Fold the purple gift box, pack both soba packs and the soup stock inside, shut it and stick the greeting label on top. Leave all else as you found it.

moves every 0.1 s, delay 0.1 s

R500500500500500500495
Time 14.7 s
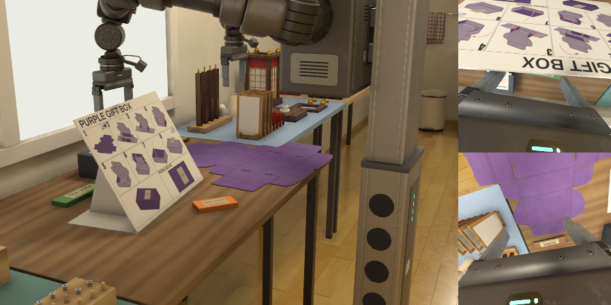C516 R505580729500600500454500411110e554496760 L424586622500600500454500411110e443498568

R498498499500492500500e499490497 L499485500
R495496498500479500491e495478491 L498463502e508470502
R493493497500468500500e494474488 L497447503500503500500e512458504
R492491497500463500495e493480490 L498446503500507500494e516454506
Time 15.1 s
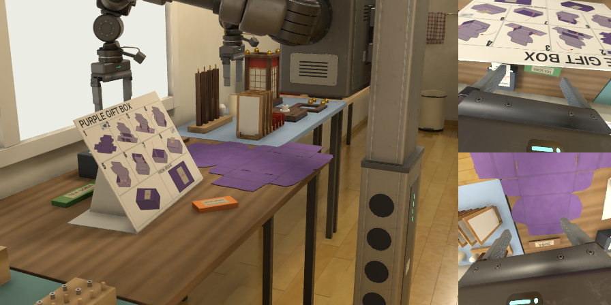C516 R503580729500600500469500405101e554492759 L423578623500600500454500411110e444494568

R493491497500463500500e494488492 L498459503500516500500e514464506
R491492497500464500496e494491493 L499475504500527500490e511474506
R491493497500464500500e494492493 L500490503499535500500e507485506
R490493497500463500495e494492493 L500495502500538500495e505490505
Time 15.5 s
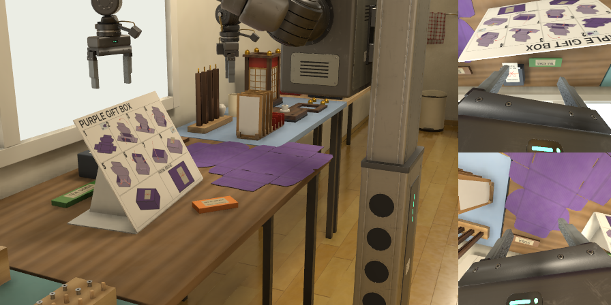C516 R501576727500600500517500401092e551486755 L423564624500600500433500426099e450479570

R491493496500463500500e494491493 L501497502500539500500e505491504
R492492496500463500495 L502498502500539500495
R492492497500464500500 L503498503500539500500
R492492498500464500496 L502498503500538500495
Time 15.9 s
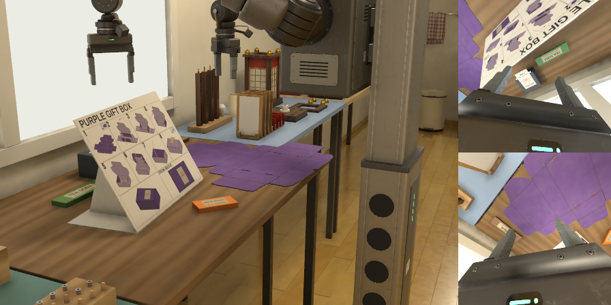C516 R497573726500600500561500421082e549483752 L423563625500600500405500468089e451476572

R491493498500464500500 L501499503500538500500e501499502
R490492497500463501496 L501499503500539500495
R491492496500463500500e494490491 L502499503500538500500
R492492496500464500496e494489490 L502498502500538500496e500500502
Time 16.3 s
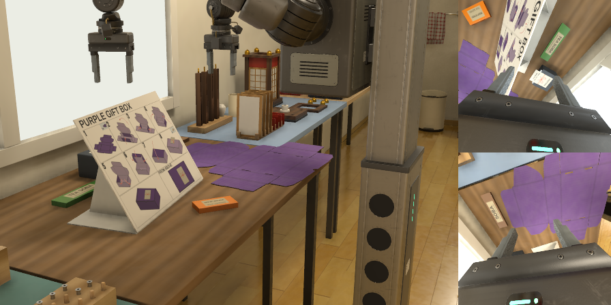C516 R494571725500600500591500459074e547480749 L423563626500600500402500519079e452475573

R492493497500464500500e494489490 L502498502500538500500
R492493497500463500500 L502498502500538500495
R491492497500463500500 L502499503500539500500e501499502
R491492497500464500500 L502498503500538500500
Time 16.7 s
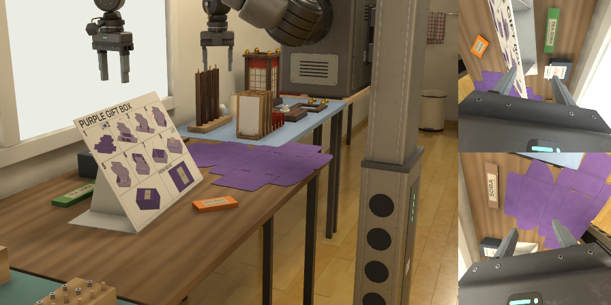C516 R491568724500600500600500506070e545476746 L424562627500600500423500564070e453474574

R491492497500464501500 L501498503500539500500
R491492497500463501500 L501498503500539500500e501499502
R492493497500463500500 L502498503500539500500
R492493497500463500500 L502499503500538500500
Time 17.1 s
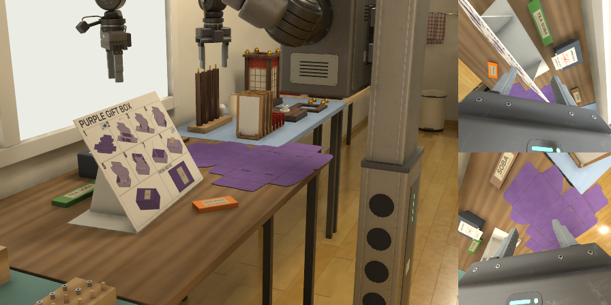C516 R487565723500600500586500551070e543473742 L425561628500600500464500593070e453473575

R491492497500463500500e494498494 L502498502500538500500e502498502
R491492497500464500500e495497494 L502499502500538500500e499502500
R494494497500472500500 L502499503500538500500
L501499503500538500500
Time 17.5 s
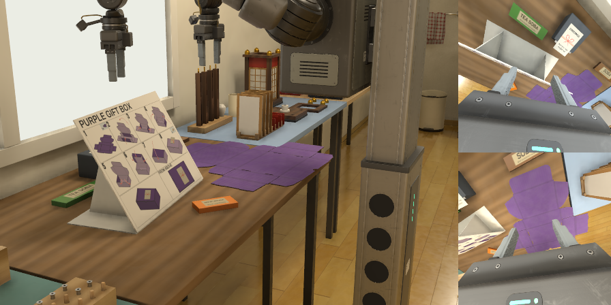C516 R484562721500600500552500585070e541472739 L425561629500600500514500599070e453473576

R499499500500496500500 L501498502500530500500e501499501
hold
L501500501501505500500
hold
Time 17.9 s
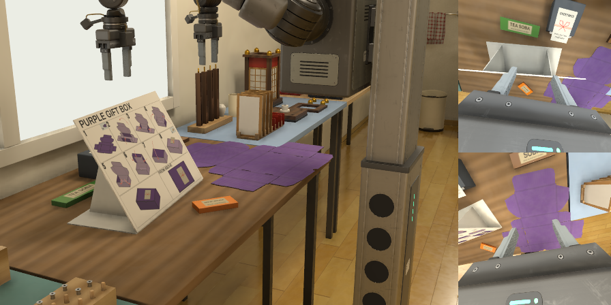C516 R483562721500600500546500589070e540471738 L426560630500600500546500589070e454473577

R500500499
B500500501
B500500507
B500500519
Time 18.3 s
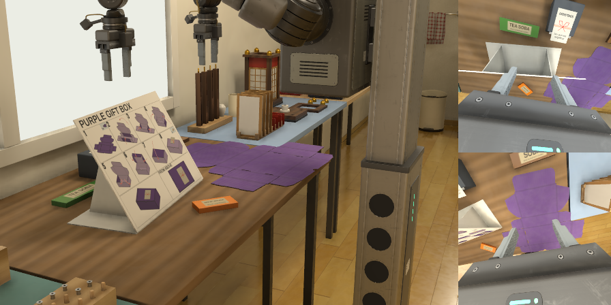C516 R483562721500600500546500589070e540471738 L426561630500600500546500589070e453473576

L500499498 B500500532
B500500545
R499499497 L499500496 B500500556
R499499497500499500500 B500500565
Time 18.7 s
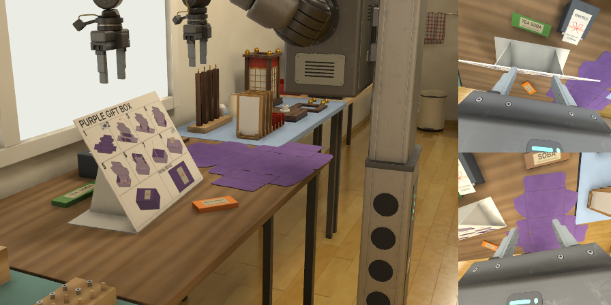C516 R473562711500600500537500593070e530471734 L425560614500600500536500593070e457473566

B500500571
L500500499 B500500576
R500500500 B500500580
B500500582
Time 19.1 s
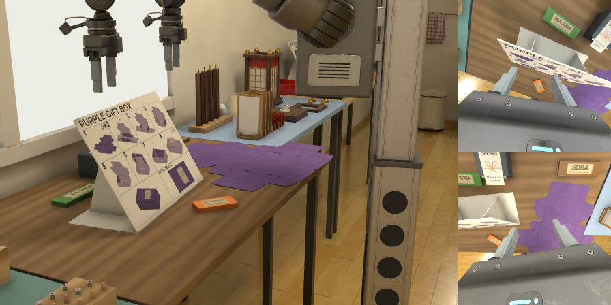C516 R454562686500600500516500599070e507471721 L427561581500600500516500599070e468473542

B500500580
B500500577
B500500571
B500500563
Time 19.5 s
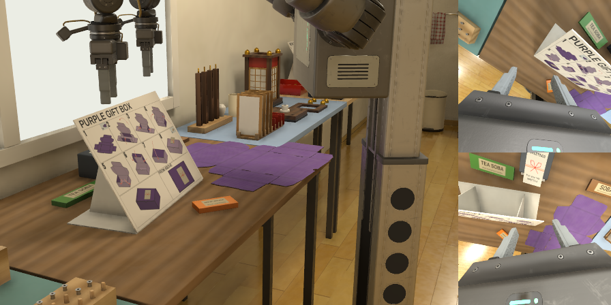C516 R441562655500600500493500600070e483471701 L438561547500600500494500600070e487473517

B500500553
L500499502 B500500543
R500500502 B500500531
L500499502 B500500517
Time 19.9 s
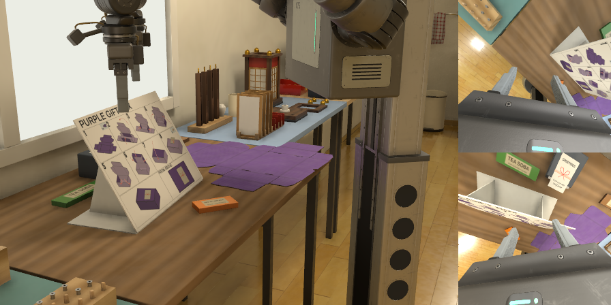C516 R436562634500600500478500598070e470471684 L449561527500600500479499598070e504473504

R501500503 L499500503 B498500505
B490500500
B477500498
B464500499
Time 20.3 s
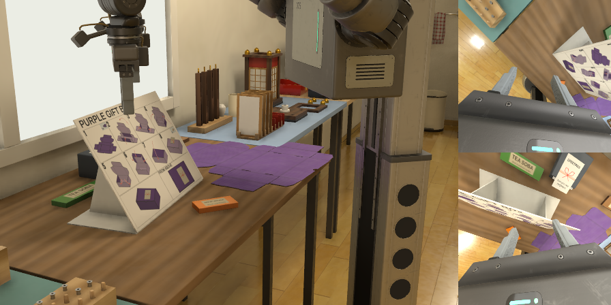C516 R438562632501600500477500597070e470471682 L452561525500600500477500597070e508473502

B453500499
L507496500 B444500500
B438500499
B434500499
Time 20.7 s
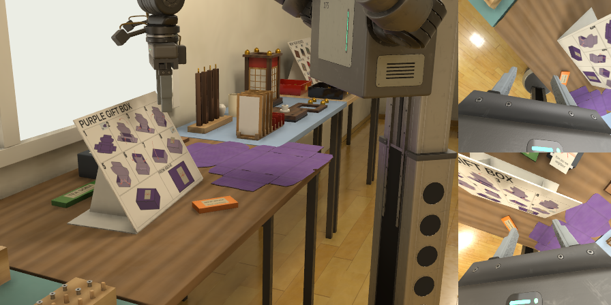C516 R458562637500600500477500597070e487471686 L473561530500600500477500597070e525473506

B433500499
B434500500
B438500500
B445500499
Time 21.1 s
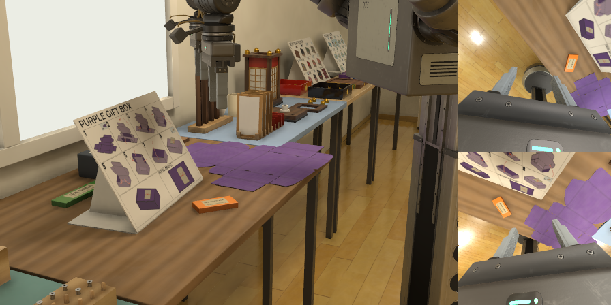C516 R485562643500600500477500597070e514471692 L499561536500600500478500597070e552473512

B454500499
B464500499
B477500500
hold
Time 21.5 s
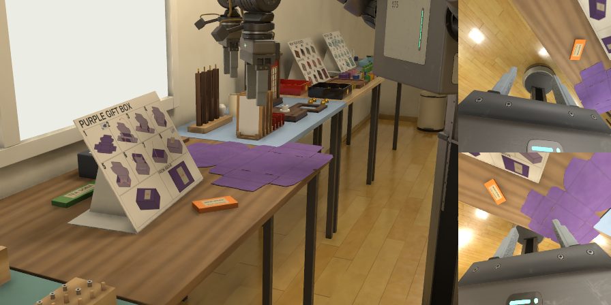C516 R503561648500600500477500597070e534471697 L517560541499600500478500598070e571473517

B499500494
B501500484
B500500470
R501499503500501500500 L501498503 B500500458
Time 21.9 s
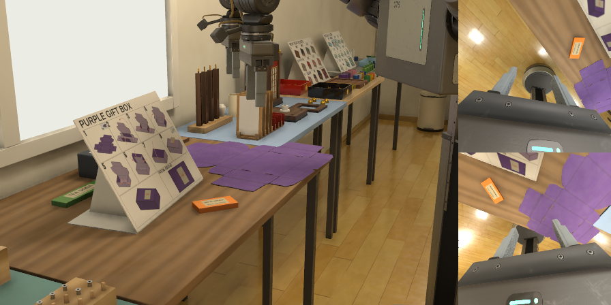C516 R504562651500600500480500598070e537471699 L515561544500600501481499598070e572473518

L502497504 B500500447
R501499503 B500500438
R500501502 L499501501 B500500430
B500500426
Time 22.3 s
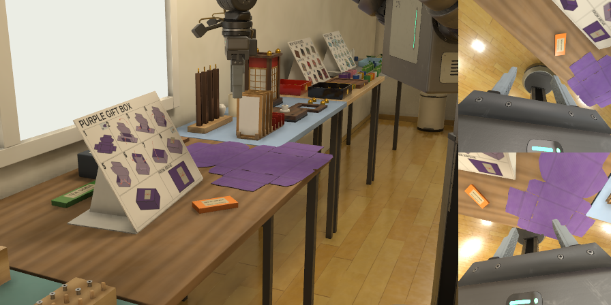C516 R510561675500600500497500600070e549471714 L504560567500600500496500600070e557473531

L500500501 B500500421
B500500418
B500500418
B500500419
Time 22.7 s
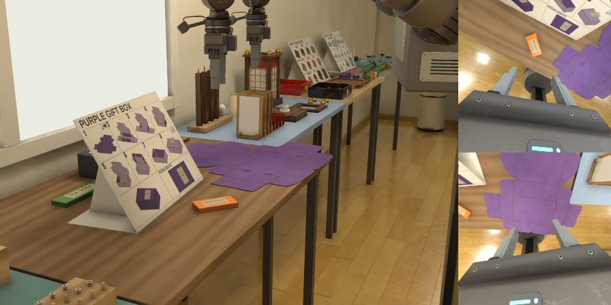C516 R525562705500600500519500598070e571471735 L494561602500600500519500598070e538473554

B500500425
B500500431
B500500439
B500500447
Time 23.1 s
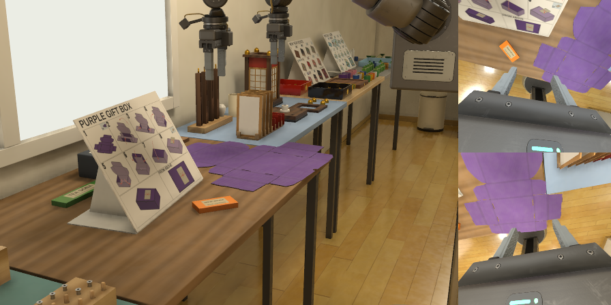C516 R544562730500600500539500592070e596471749 L492561635500600500539500592070e525473580

R500499499 B500500458
R499500499 L500500498 B500500470
L499500497500500500500 B500500482
R498500498
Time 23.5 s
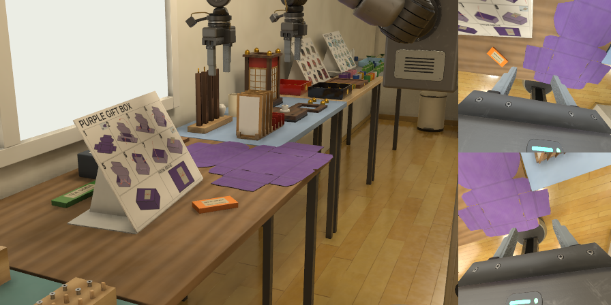C516 R556562741500600500550500587070e613471755 L494560652500600500549500587070e520473596

hold
R499499498
hold
hold
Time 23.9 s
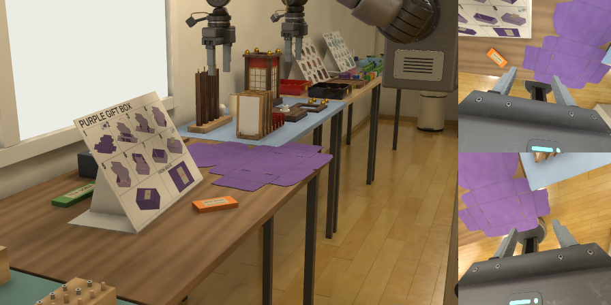C516 R556562740500600500550500587070e614471755 L494561652500600500550500587070e519473598

L500500500
hold
hold
hold
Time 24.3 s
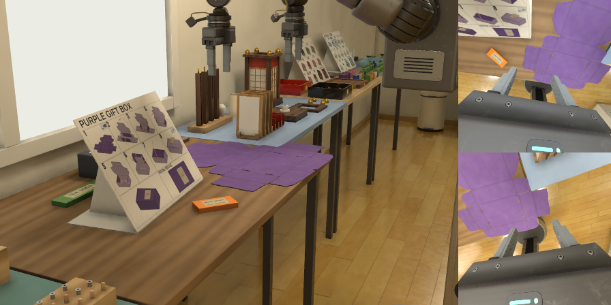C516 R556562741500600500550500587070e613471755 L494561652500600500550500587070e519473597

hold
hold
R490520498 L504516509
R480540495 L507533518
R473555493 L508546525
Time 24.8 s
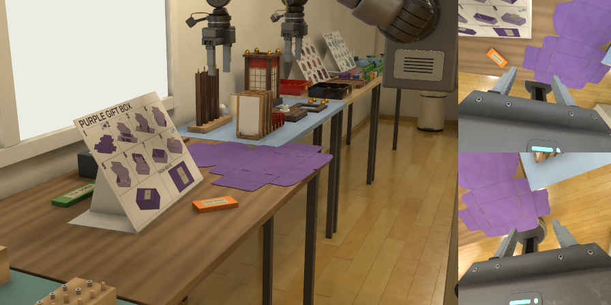C516 R555563740500600500550500587070e612472755 L494562653500600500550500587070e519474598

R471556494 L506546527
R472555494e469546492 L508545526
R474555493 L511544525
R474554493 L511544524
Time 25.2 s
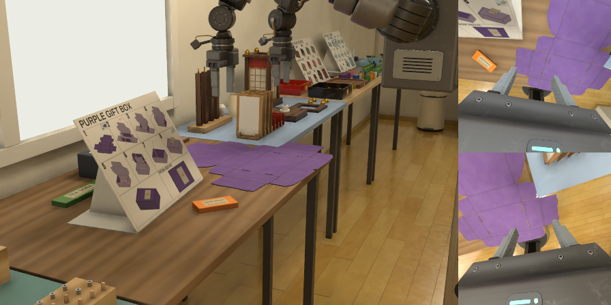C516 R545584738501600500550500587070e599487752 L497579663500600500550500587070e517485608

R475550494 L509544525
R482535495 L509545525
L508542524
L507527516
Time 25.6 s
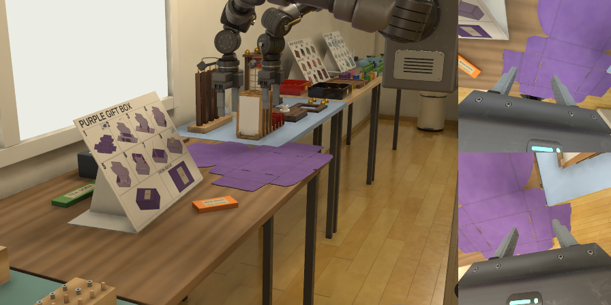C516 R536603735501600500550500587070e590503745 L500596672500600500550500587070e517498619

L504511507
R501499500
hold
hold
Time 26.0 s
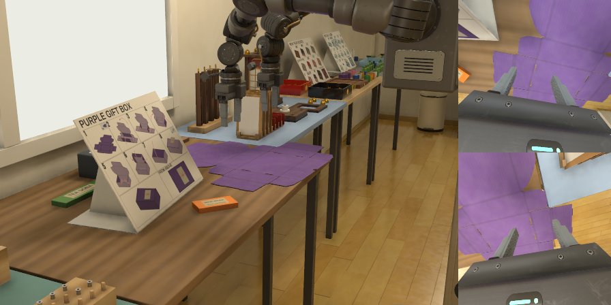C516 R536603735500600500550500587070e590504745 L502603677500600500550500587070e518504624

hold
R500519505499498501500e502520507 L495519497501502500500
R500538509498497502500 L490538493502503499500e493535494
R500554513497496502500 L486553490503504498500
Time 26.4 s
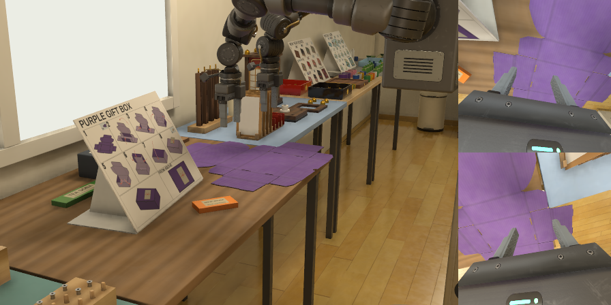C516 R535605735500600500549501587070e590505746 L501605676500600501550500586070e518505624

R496554514497496502500e501544502 L483554491503504498500
R498554513497495502500e502547501 L484554490503505499500e499546495
R500548511498496503500 L487548491503505499500e501543496
R501532508 L492531494
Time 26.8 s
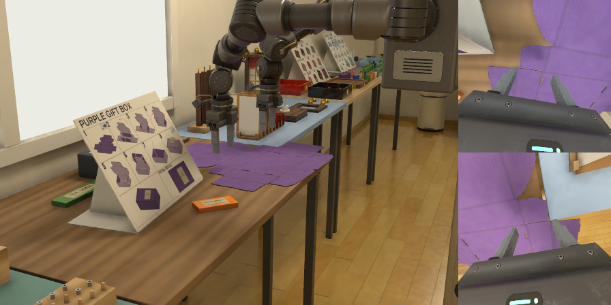C516 R535625740498600495544505589070e590523747 L496625672503600504555495583070e516523621

R501515504500499501500
hold
hold
hold
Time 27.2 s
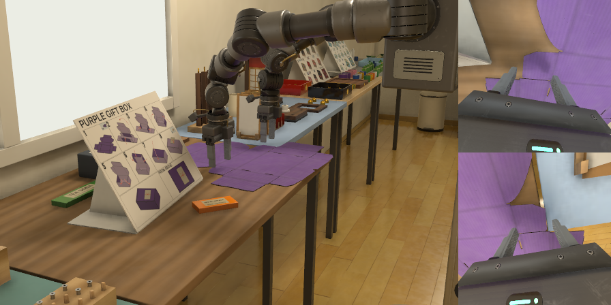C516 R535634743496600494542507590070e590530746 L494633671503600505557494582070e517530621

hold
R499508498 L501509502501500500500
R498516497 L502518503
R498519496 L503520503
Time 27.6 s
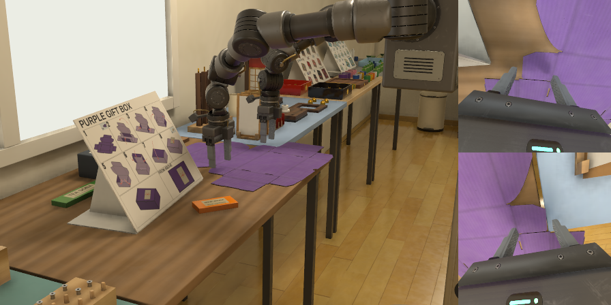C516 R535635742496600494542507590070e590530746 L494635671503600506557493582070e517530621

R498514497 L502514502
R499509498e500512496 L502508502
R499505497e501510497 L502505502
R498502496 L502502504
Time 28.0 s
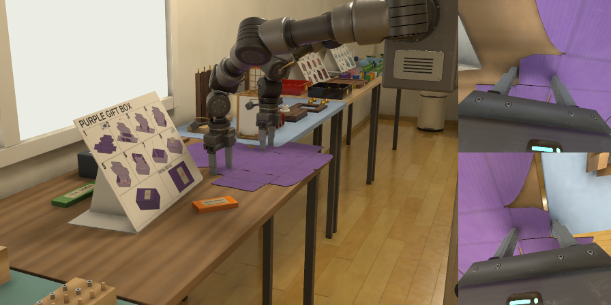C516 R534640741496600494542507590070e589536743 L495640672503600506557493582070e519535623

R497502495 L504502506
R497502495 L504502506
R498501496
R498499496 L502500504501500499500
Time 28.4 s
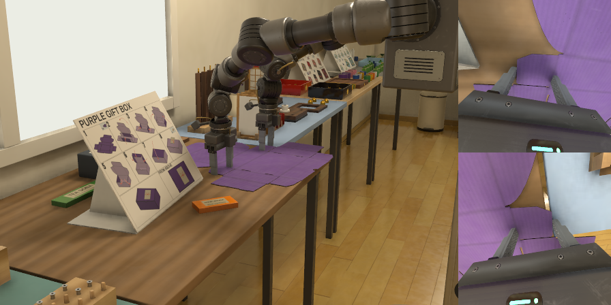C516 R534640740497600495543505590071e588537742 L495640673502600505557494582071e520536624

R498497497499499502500 L502498503
R498497497501500507500 L502497503505500504500
R498496497504501511500 L502496504508499509500
R497496496504507511500 L502496505508493509500
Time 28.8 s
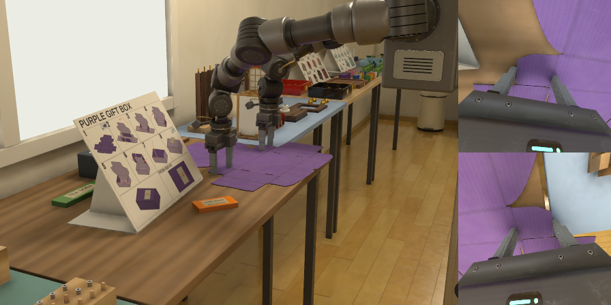C516 R533640740493600497543506590071e590536744 L495640673499600507557494582071e519535623

R495496497502512507500 L501496506505488505500
R494497497501512505500 L500496506504488503500
R495496497501507504500 L500496506504493503500
R496494496501503505500 L502494505504497503500
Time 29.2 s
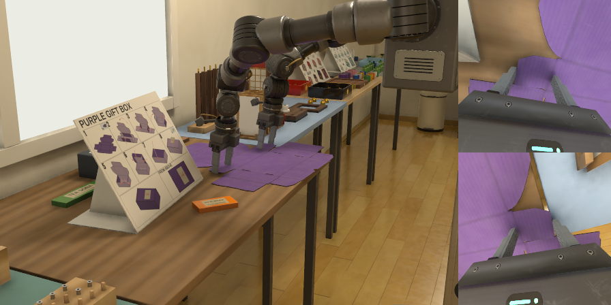C516 R533639741484599504554505584072e593536749 L494639674489599512546495589072e516534618

R497492495501501505500 L503492505504499503500
R497489494499500506500 L504488505505500502500
R497484493497500506500 L505485506507500500500
R494480490494500506500 L507481510508500498500
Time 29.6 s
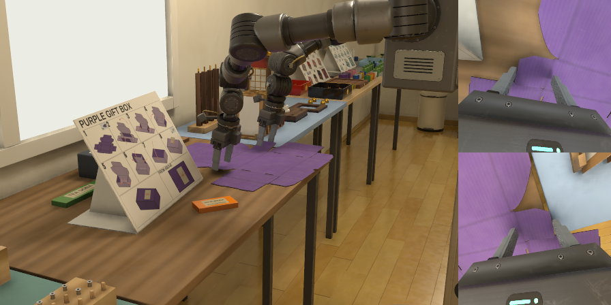C516 R532636740479598506554507584072e595534752 L494636674484598515545493589072e514532615

R492478486493500505489 L508479513508500496488
R490480483491499504500 L510479516508501494500
R489483481490499503473 L512483518507501493473
R490488484490499502500 L511488517506501492500
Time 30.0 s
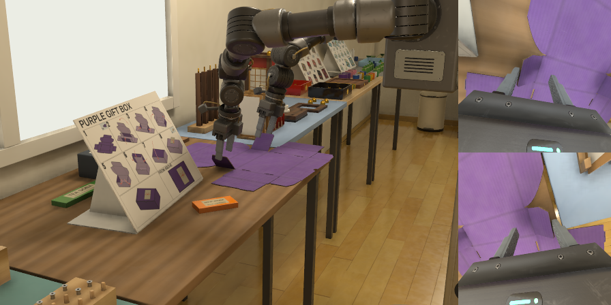C516 R530628736473596497553517583061e598530756 L497628678489596524545483588053e512528610

R490491485490499501477 L510491517505501491484
R491495484491496500500 L510494516504504491500
R491498482491493499494 L512498516503507492494
R490502480492494499500 L512502518504506492500
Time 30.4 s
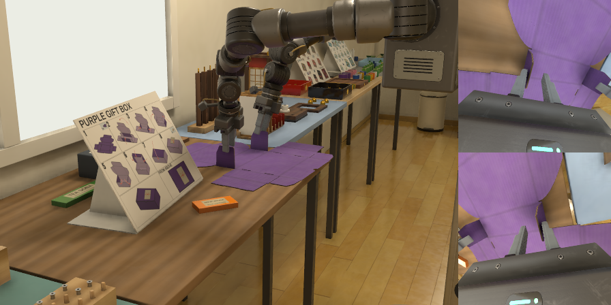C516 R526625730474595485550527582026e598530756 L501625685500595530545473585025e512528610

R488506479491496499500 L513507520504504492500
R487511479492498499500 L513512521504502492500
R488515481492498499500 L512515520503502493500
R491518484494498500500 L510518516502502494500
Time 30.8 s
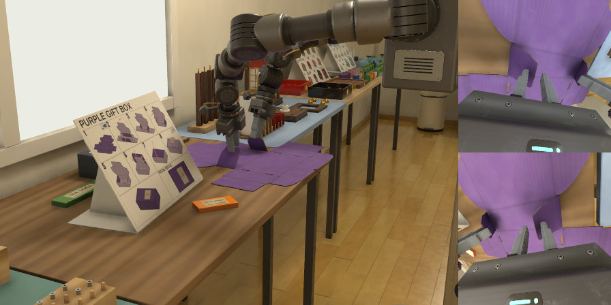C516 R522628722476593473547535581025e594533751 L505628692511593535547464581025e514532615

R493520487496499500500 L508519513501501496500
R495519491498500500500 L505519508
R497517494 L504517506
R499511497 L502511502
